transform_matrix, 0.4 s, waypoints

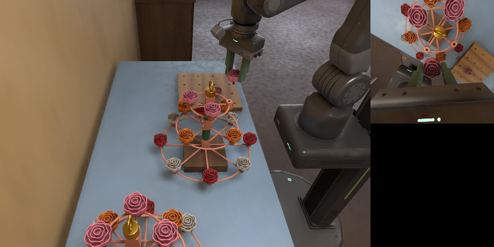R 396 25 325, 0 -1 -100, 62 -79 1, 39. Base. Camera 571 662 727, -4 -73 -68, -100 4 2
matrix: 0.786 0.618 0.003 0.396 0.618 -0.786 -0.009 0.025 -0.003 0.009 -1.000 0.325; gripper: 0.039
base: 0.000 0.000 0.000

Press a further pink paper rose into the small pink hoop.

matrix: 0.786 0.618 0.002 0.406 0.618 -0.786 -0.001 0.051 0.001 0.002 -1.000 0.333
